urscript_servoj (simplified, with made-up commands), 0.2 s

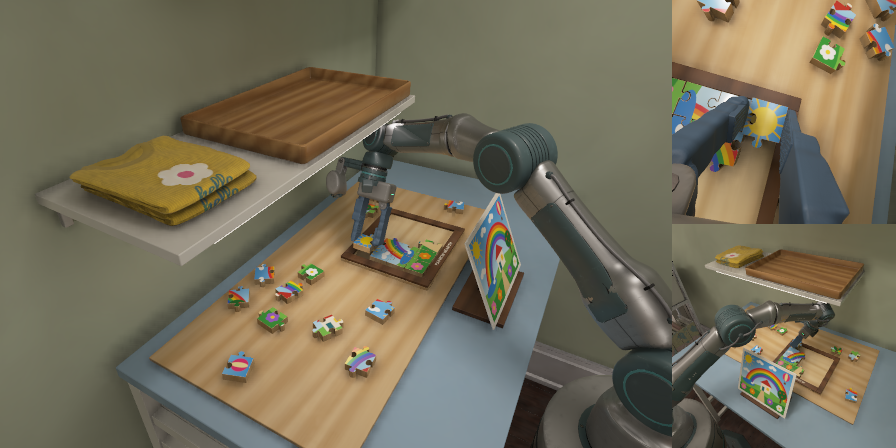R joints 13 51 58 26 85 59, 698 -40 60, -11 47 -88, 97 23 0, 44. Torso joints 18. Base. Camera 75 653 694, 60 -59 -54, -71 -71 -1
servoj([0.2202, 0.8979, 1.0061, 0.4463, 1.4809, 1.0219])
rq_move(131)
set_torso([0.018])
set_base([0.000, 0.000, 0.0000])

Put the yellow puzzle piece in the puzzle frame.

servoj([0.2196, 0.9000, 1.0105, 0.4465, 1.4748, 1.0191])
rq_move(159)
set_base([0.000, 0.000, 0.0002])
